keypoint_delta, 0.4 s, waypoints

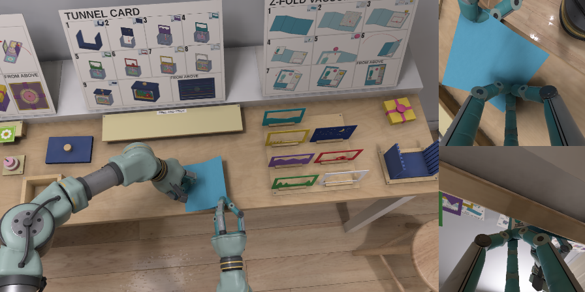R 15 1042 274, -11 -2 99, -99 -14 -11, 0, tips 0 -5 146, 7 3 146, -6 5 146. L -94 1070 335, 41 91 6, -32 21 -93, 0, tips 0 7 140, 7 -4 143, -5 -5 141. Base. Camera 1081, 0 92 39, 100 0 0

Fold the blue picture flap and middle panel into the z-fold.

R501500501511501500490498498t500515491i480490486m519487486 L500513500495504487503499510t500508506i504497502m492498504 B500500500
